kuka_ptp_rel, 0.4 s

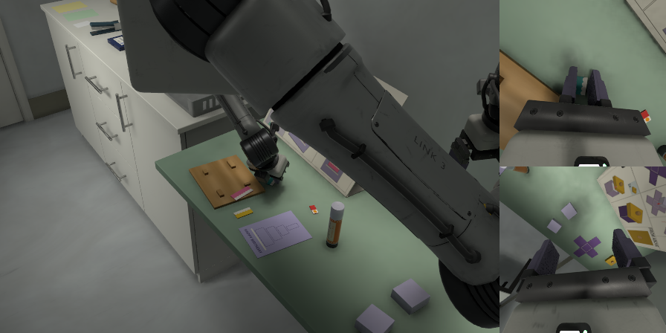R joints 49 21 -70 104 -125 92 -27, 445 -11 342, 3 15 -99, 99 16 5, 90. L joints -31 32 -35 92 -28 -63 -54, 101 351 20, 23 47 -86, 90 -44 0, 21. Torso joints 620. Base. Camera 82 -643 825, -4 79 -62, 100 5 0

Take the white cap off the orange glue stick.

R: PTP_REL {A1 -0.04, A2 -0.17, A3 -0.07, A4 -0.05, A5 -0.07, A6 -0.02, A7 0.12}
R: GRIP(49.9)
L: PTP_REL {A1 -0.13, A2 0.09, A3 0.03, A4 0.03, A5 -0.01, A6 0.03, A7 0.06}
L: GRIP(56.2)
SET_base({forward 0.2, left -0.3, turn_left -0.01})
